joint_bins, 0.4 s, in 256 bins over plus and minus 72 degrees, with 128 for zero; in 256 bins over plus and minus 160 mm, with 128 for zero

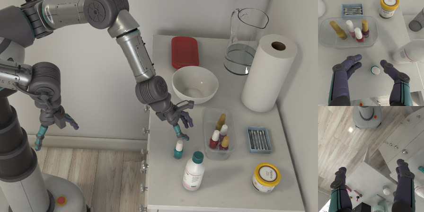R joints 136 -5 49 83 -31 -66 -34, 325 25 193, 0 0 -100, 0 100 0, 83, tips 0 -50 96, 8 49 97, -8 49 97. L joints 124 20 6 82 92 27 4, 477 325 101, 50 37 -79, 58 -81 -1, 32, tips 0 22 96, 8 -21 97, -8 -21 97. Torso joints 353. Camera 833 -211 899, -44 50 -74, 70 71 7

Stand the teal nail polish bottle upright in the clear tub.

128 128 128 128 128 128 128 255 128 128 128 128 128 128 128 128 128 133 116 126 142 114 131 160 97 128 128 128 128 128 128 128 128 128 128
